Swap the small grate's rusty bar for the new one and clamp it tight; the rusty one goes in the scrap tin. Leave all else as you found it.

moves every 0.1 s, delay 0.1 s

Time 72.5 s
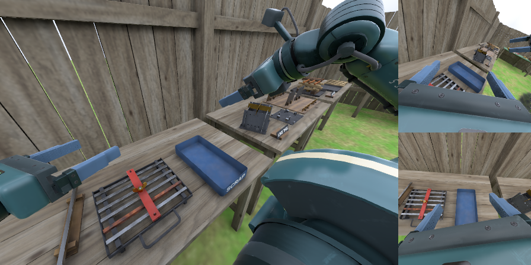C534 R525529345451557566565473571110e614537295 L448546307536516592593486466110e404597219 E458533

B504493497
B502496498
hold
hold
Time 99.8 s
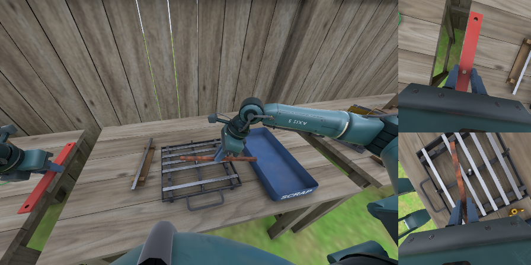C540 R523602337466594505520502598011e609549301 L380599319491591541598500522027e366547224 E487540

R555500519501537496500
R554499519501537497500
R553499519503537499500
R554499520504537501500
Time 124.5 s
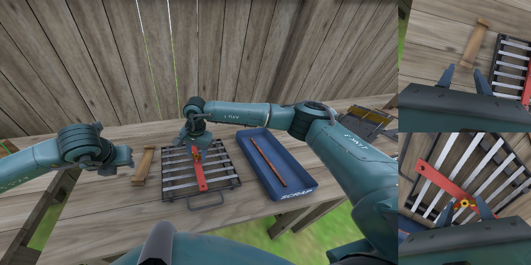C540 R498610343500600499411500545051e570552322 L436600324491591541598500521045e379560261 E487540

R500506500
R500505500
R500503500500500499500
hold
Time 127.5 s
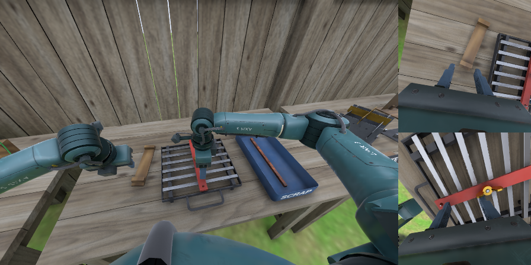C540 R501612329500600500495500600066e575557320 L436600324491591541598500521045e379560261 E487540

R478500505
R481500513
R490500520
R500500523
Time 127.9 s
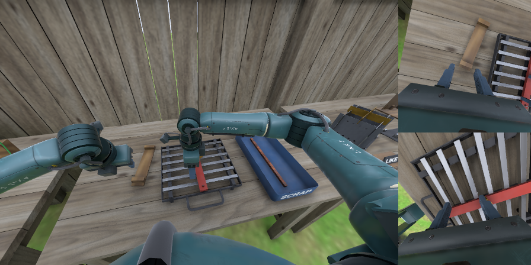C540 R493612332500600499495501600065e567557321 L436600324491591541598500521045e379560261 E487540

R511500519
R520500512
R524500504
R525501497
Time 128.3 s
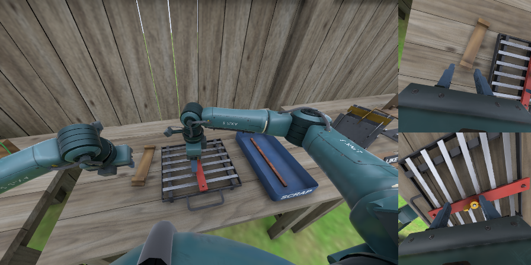C540 R498612339499600500494500600066e573556320 L436600324491591541598500521045e380560261 E487540

R519501487
R510501479
R498500478
R488500480
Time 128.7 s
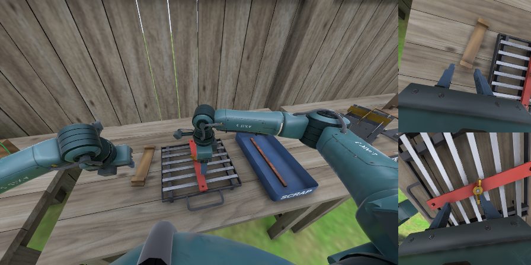C540 R504612333499600500495500600066e578556319 L436600324491591541598500521045e379560260 E487540

R481500487
R477501495
R477501504
R480500513
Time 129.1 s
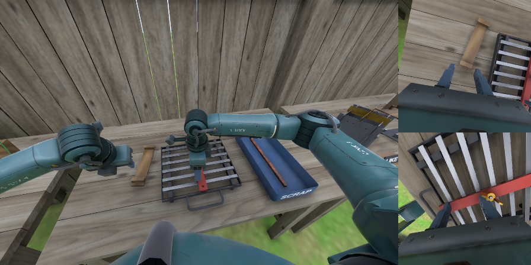C540 R496612329500600500495500600066e570557321 L436600324491591541598500521045e379560261 E487540

R490499520
R500500523
R511500519
R520500512
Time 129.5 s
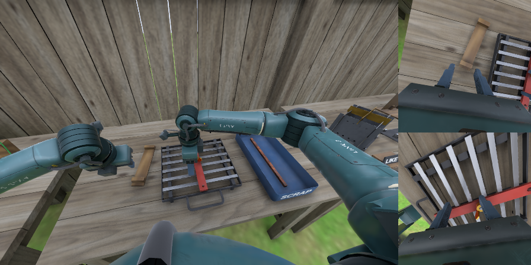C540 R494612337500600499494501600065e568557321 L436600324491591541598500521045e379560261 E487540

R524500505
R525500498
R519501488
R511501479
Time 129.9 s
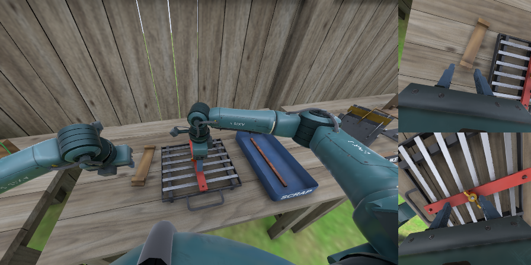C540 R503612337499600500494500600066e577556319 L436600324491591541598500521045e379560261 E487540

R499501477
R488500480
R480500487
R477500495
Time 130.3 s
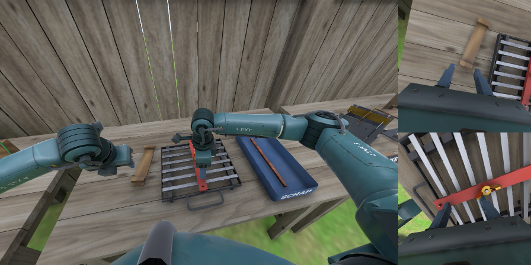C540 R501612329500600500495500600066e575557319 L436600324491591541598500521045e379560261 E487540

R478500504
R480500512
R489500520
R500500524
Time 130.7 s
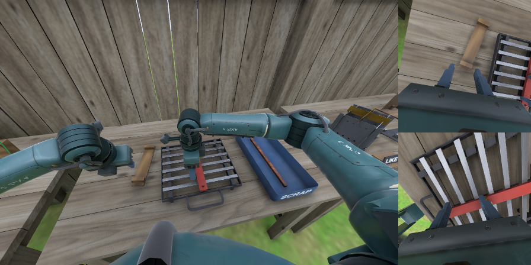C540 R493612332500600500495500600065e567557321 L436600324491591541598500521045e379560261 E487540

R511500519
R520500511
R524500504
R525501498
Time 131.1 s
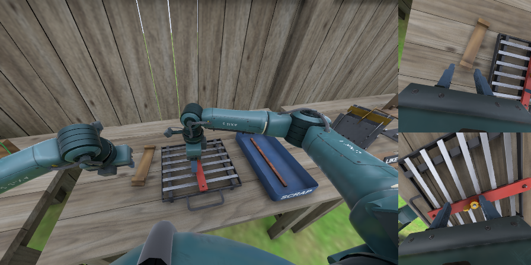C540 R498612338499600500494500600066e573557320 L436600324491591541598500521045e380560261 E487540

R519501488
R511501480
R498500478
R488500479
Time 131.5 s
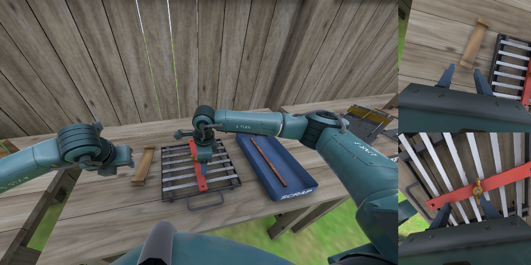C540 R505613333499600500495500600066e578557318 L436600324491591541598500521045e379560261 E487540

R481500486
R477501495
R477500505
R480500513
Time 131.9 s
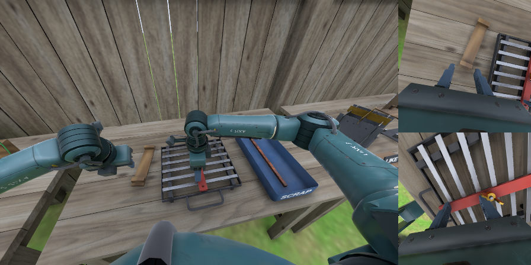C540 R496613329500600500495500600066e570558320 L436600324491591541598500521045e379560261 E487540

R489500520
R500500523
R511500519
R520500511
